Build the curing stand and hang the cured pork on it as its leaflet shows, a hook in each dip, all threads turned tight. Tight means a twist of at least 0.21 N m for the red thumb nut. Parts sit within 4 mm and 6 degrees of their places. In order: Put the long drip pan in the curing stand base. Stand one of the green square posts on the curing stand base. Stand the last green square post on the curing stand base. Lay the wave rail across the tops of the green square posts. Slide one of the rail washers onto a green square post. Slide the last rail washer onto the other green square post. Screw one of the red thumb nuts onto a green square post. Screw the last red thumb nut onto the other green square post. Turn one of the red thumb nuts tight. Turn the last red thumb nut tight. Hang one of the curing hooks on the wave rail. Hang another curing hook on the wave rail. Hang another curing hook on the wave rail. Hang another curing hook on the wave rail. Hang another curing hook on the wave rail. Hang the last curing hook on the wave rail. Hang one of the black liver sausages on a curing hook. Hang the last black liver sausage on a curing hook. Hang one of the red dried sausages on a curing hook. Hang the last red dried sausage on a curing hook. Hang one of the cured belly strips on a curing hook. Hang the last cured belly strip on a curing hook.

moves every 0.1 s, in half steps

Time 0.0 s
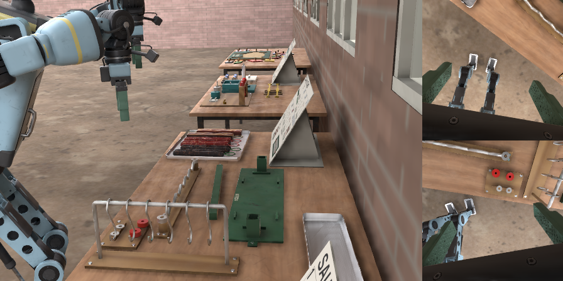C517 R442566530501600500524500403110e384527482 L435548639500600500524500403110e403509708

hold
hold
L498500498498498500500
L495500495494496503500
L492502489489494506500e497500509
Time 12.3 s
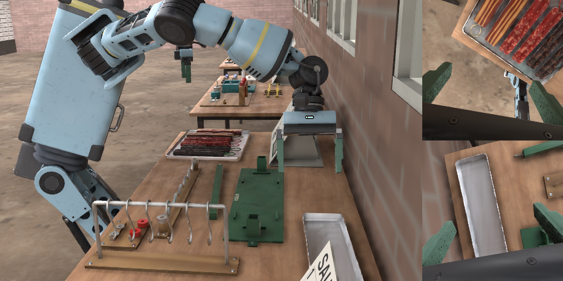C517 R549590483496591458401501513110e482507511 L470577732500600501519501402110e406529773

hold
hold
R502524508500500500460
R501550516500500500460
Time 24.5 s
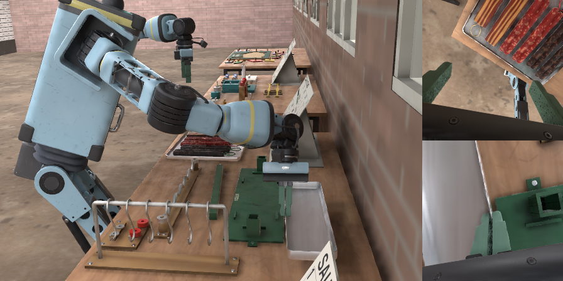C517 R539629512495590457401500513003e474557506 L470577732500600501519501402110e406529773

R461484598e508502507
R460480599e510502510
R460480599e512508516
R460482599e515514523
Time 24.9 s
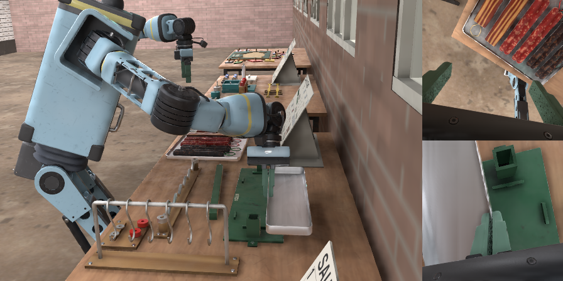C517 R532625531494590458401501514003e476558508 L470577732500600501519501402110e406529773

R458486599e520516528
R458488599500502500500
R460490599
R460494599
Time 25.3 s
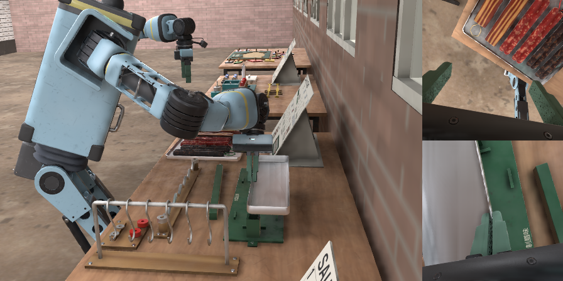C517 R523623555494590458401501515003e481562515 L470577732500600501519501402110e406529773

R460500592
R470522572e515526544
R479546547e509526535
R490554522e501524522
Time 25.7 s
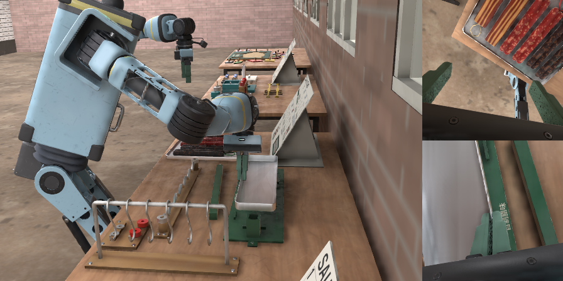C517 R517629569493590458401500515003e484569524 L470577732500600501519501402110e406528773

R497548507e494520511
R500526502e497510505
R500510502500500498500e498504502
hold
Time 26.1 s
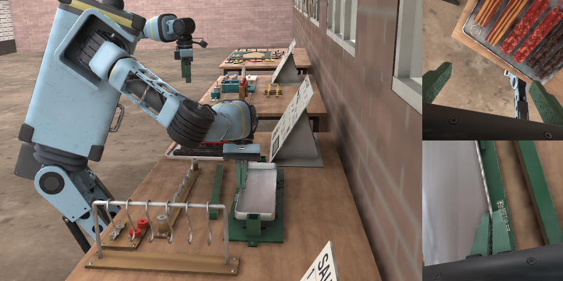C517 R517635569494590458401501515003e484572526 L470577732500600501519501402110e406529773

hold
R495502497501500506500
R495504497501500512500
R497506497501500512500
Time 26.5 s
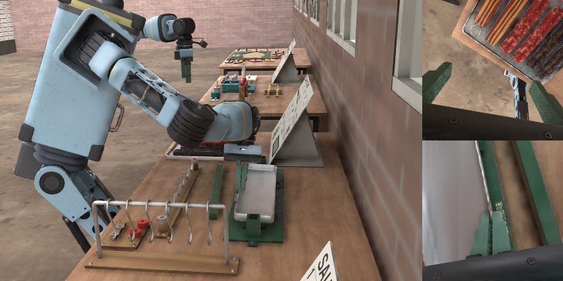C517 R516635569488590458401494515003e484572526 L470577732500600501519501402110e406528773

R502508500
R506506501500500502500
R508502500500500500500
R506500501499500494500
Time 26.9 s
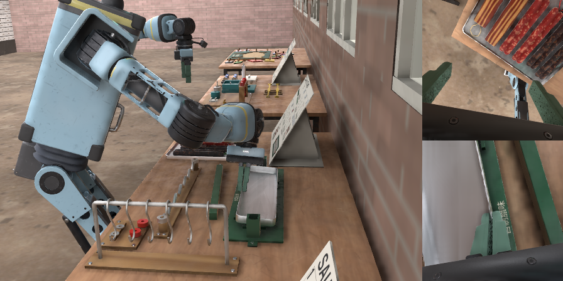C517 R517637569486590459401492515003e484572527 L470577732500600501519501402110e406528773

R502504500498500490500
R500506500498500490500
R500506500498500492500
R498508500499500494500
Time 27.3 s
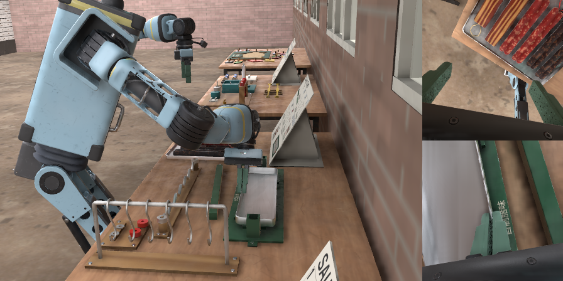C517 R517638569492590458401498515003e483573527 L470577732500600501519501402110e406528773

R498506500
R498504500500500498500
hold
hold
hold
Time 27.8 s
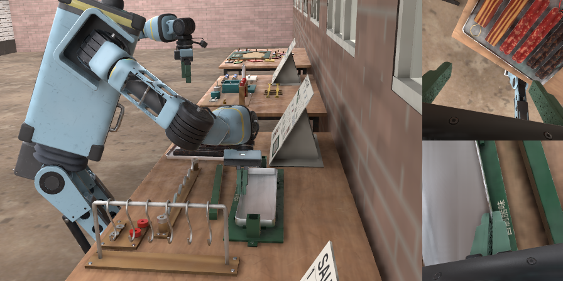C517 R517639569493590458401500515003e483573527 L470577732500600501519501402110e406528773

R498500500500500502521
hold
hold
hold
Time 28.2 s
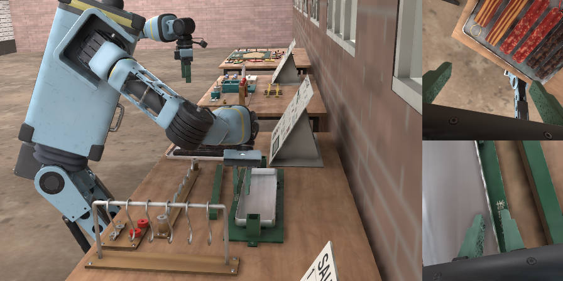C517 R517639569492590458401499515024e483573527 L470577732500600501519501402110e406528773

hold
hold
R500486502
R501458504500498502500
R499440486504492507521
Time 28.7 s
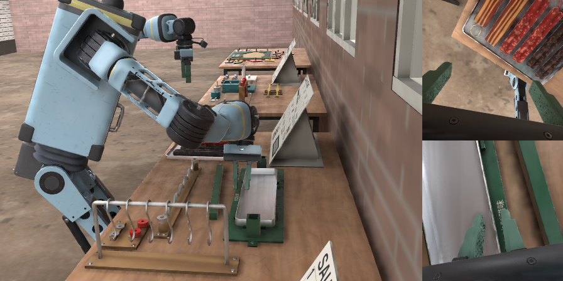C517 R517633569492591458401498514024e483572526 L470577732500600501519501402110e406529773

R493442448507484515500e490456445
R488450417510478520500e476446423
R486454403511476522500e465444420
R484458403511476522500
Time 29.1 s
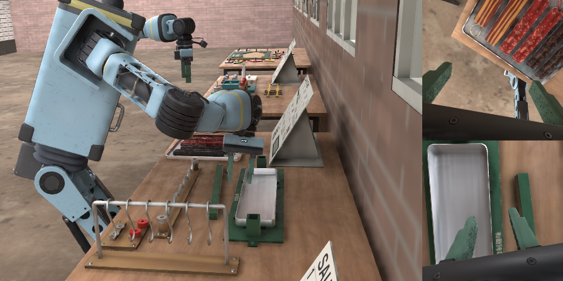C517 R514623551485592463401483497045e478562512 L470577732500600501519501402110e406528773

R484458403513476522500
R480460404514476519500
R475460403514474519500
R471462404515474521500
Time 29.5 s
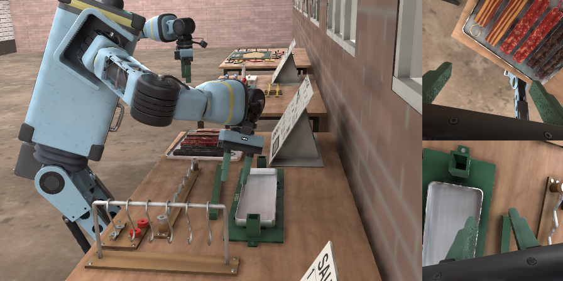C517 R509614531478593470408470476045e467550497 L470577732500600501519501402110e406528773

R468462405515474521500
R466462407516474519500
R462462408518474519500
R461464410518472519500
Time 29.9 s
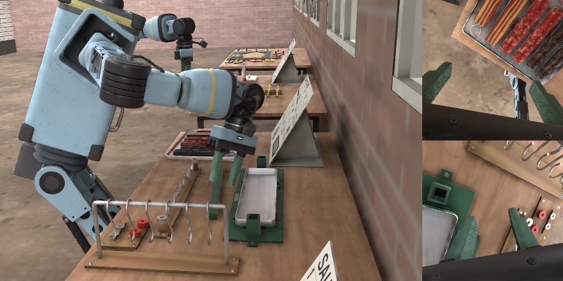C517 R501606510470592476419462454045e453538488 L470577732500600501519501402110e406528773

R459466411518472519500
R459466411520472518500
R459464411520474518500
R459464411522474516500
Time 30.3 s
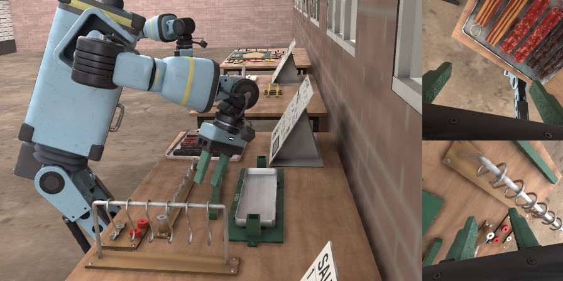C517 R491598491462591484436461434045e441527484 L470577732500600501519501402110e406528773

R459468411522472516500e458472493
R461476412521472514500
R466488417523474513500
R469504423523474513500
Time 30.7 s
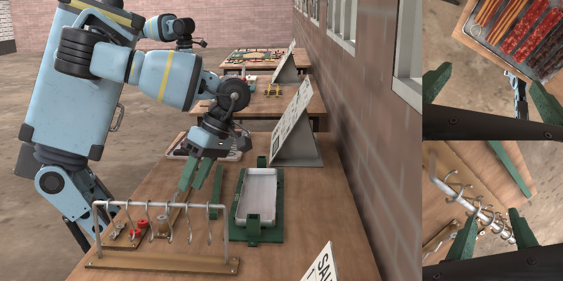C517 R483594473455589491454469417045e434522483 L470577732500600501519501402110e406528773

R475524430523474513500
R480544437523472513500
R486564442525474511500
R489578447524474509500
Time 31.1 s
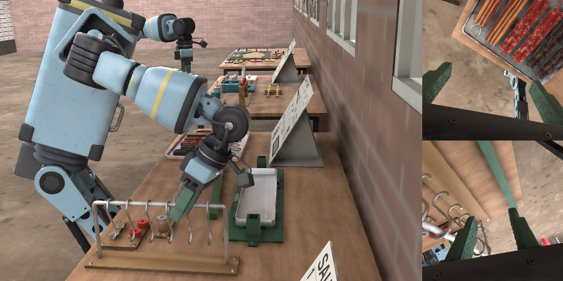C517 R478604459448586499474483405045e439526484 L470577732500600501519501402110e406528773

R491588449524474509500
R487594458522478508500
R479594468518482506500
R471582480511488504500
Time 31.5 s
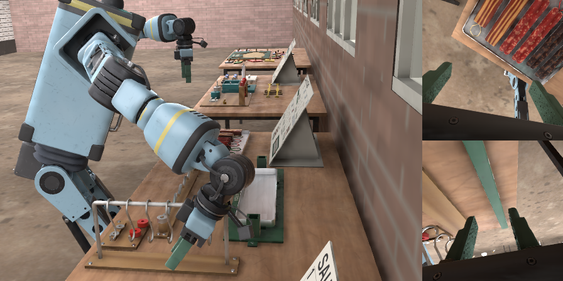C517 R474624451443582504489497401045e449540487 L470577732500600501519501402110e406528773

R470564492506492501500
R477542497
R490518500
hold
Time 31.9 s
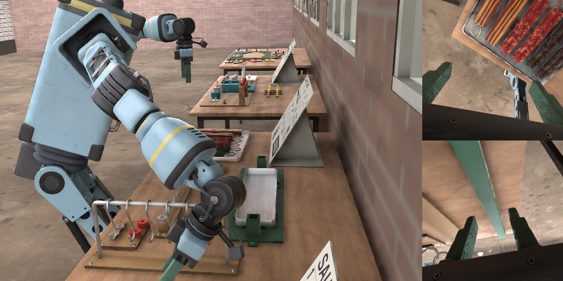C517 R470631451443582504491499400045e451544488 L470577732500600501519501402110e406528773

hold
hold
R492514502
R482530504
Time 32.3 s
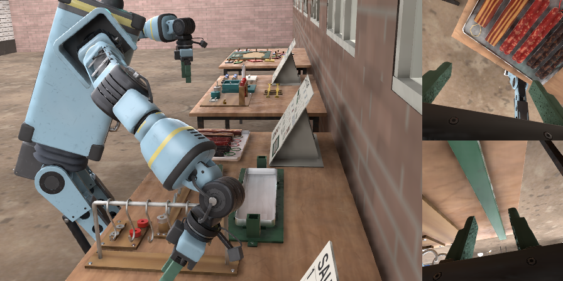C517 R469633451443582504491499400045e450544488 L470577732500600501519501402110e406528773

R475536507
R477534505
R478530503
R482526502
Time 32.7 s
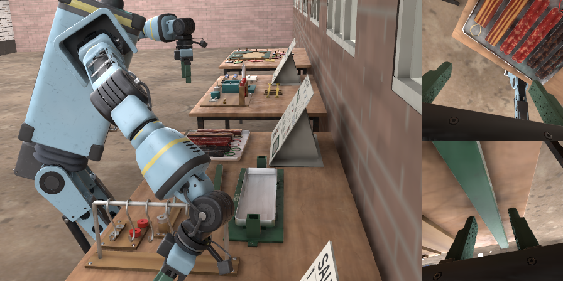C517 R464640452443582504491499400045e450547488 L470577732500600501519501402110e406528773

R490516502
hold
hold
R500500500500500500460
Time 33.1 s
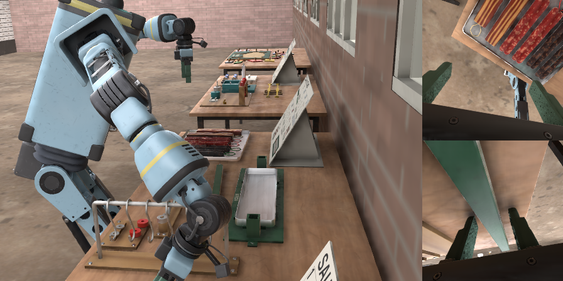C517 R463642452443582504491499400045e449547489 L470577732500600501519501402110e406528773

R500500500500500500460
R500500500500500500461
hold
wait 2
R500496500
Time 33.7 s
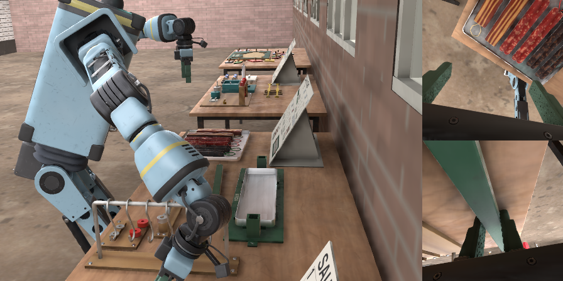C517 R463642452443582504491499400022e449547489 L470577732500600501519501402110e406528773

R502478500
R507458496500502498500
R523444495500502490500
R540444494499500484500
